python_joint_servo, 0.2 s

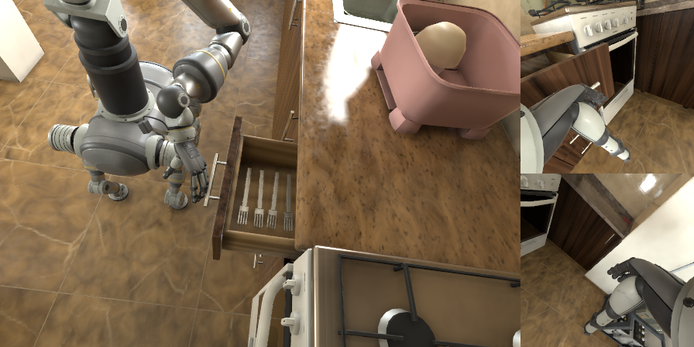R joints 122 17 -88 125 -111 98 -75, 493 49 372, 0 0 -100, 100 0 0, 81, tips 13 -10 103, 18 89 104, 3 90 105, -11 90 102, -24 88 86. L joints -16 34 3 131 -6 -62 98, 441 324 75, 44 -26 -86, -50 -86 0, 81, tips 13 10 103, 18 -89 104, 3 -90 105, -11 -89 102, -24 -88 86. Torso joints 203. Camera 740 465 684, -52 7 -85, -10 99 14
right.servo_j([2.122, 0.304, -1.539, 2.174, -1.944, 1.711, -1.304])
right.gripper.move(0.081)
right.move_thumb(0.013, -0.010, 0.103)
right.move_index(0.018, 0.089, 0.104)
right.move_middle(0.003, 0.090, 0.105)
right.move_ring(-0.011, 0.090, 0.102)
right.move_little(-0.024, 0.088, 0.086)
left.servo_j([-0.285, 0.587, 0.052, 2.292, -0.113, -1.074, 1.716])
left.gripper.move(0.081)
left.move_thumb(0.013, 0.010, 0.103)
left.move_index(0.018, -0.089, 0.104)
left.move_middle(0.003, -0.090, 0.105)
left.move_ring(-0.011, -0.089, 0.102)
left.move_little(-0.024, -0.088, 0.086)
torso.move(0.203)

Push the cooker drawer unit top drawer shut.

right.servo_j([2.118, 0.303, -1.543, 2.171, -1.947, 1.709, -1.305])
left.servo_j([-0.354, 0.679, 0.176, 2.220, 0.011, -0.961, 1.721])
left.move_ring(-0.012, -0.093, 0.101)
torso.move(0.204)
